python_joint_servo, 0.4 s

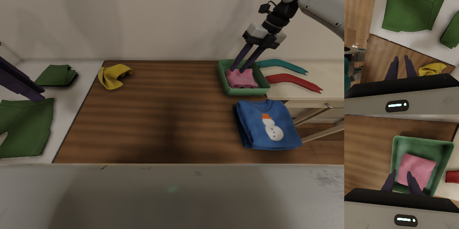R joints 94 37 -89 52 102 -91 15, 603 -305 78, 0 20 -98, 0 -98 -20, 38. L joints 91 79 -63 114 100 -113 -23, 363 391 174, 4 0 -100, 87 50 3, 22. Torso joints 269. Base. Head 0 58. Camera 138 0 423, 53 0 -85, 0 -100 0
right.servo_j([1.634, 0.650, -1.558, 0.899, 1.779, -1.590, 0.264])
right.gripper.move(0.038)
left.servo_j([1.583, 1.374, -1.108, 1.991, 1.752, -1.974, -0.399])
left.gripper.move(0.022)
torso.move(0.269)
base.move(0.000, 0.000, 0.000)
head.move(0.002, 1.018)

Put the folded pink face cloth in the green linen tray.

right.servo_j([1.643, 0.650, -1.592, 0.898, 1.802, -1.573, 0.259])
left.servo_j([1.587, 1.371, -1.105, 1.987, 1.755, -1.980, -0.398])
torso.move(0.267)
